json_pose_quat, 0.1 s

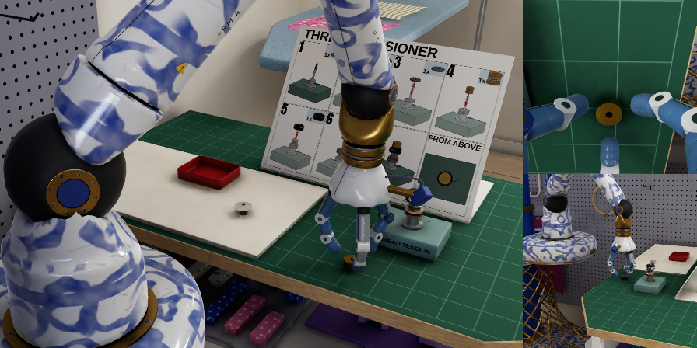R 464 -157 32, 0 -1 -100, -87 49 0, 43, tips 0 -30 146, 26 15 147, -25 15 147. Base. Camera -349 -438 551, 80 43 -42, 49 -87 2
{"arm": {"position": [0.464, -0.157, 0.032], "rotation": [0.000, 0.506, -0.863, 0.003], "gripper": 0.043, "thumb": [0.000, -0.030, 0.146], "index": [0.026, 0.015, 0.147], "middle": [-0.025, 0.015, 0.147]}, "base": [0.000, 0.000, 0.000]}

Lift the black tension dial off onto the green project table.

{"arm": {"position": [0.469, -0.160, 0.075], "rotation": [0.001, 0.506, -0.863, 0.002], "gripper": 0.046, "thumb": [0.000, -0.032, 0.146], "index": [0.027, 0.016, 0.147], "middle": [-0.027, 0.016, 0.147]}}
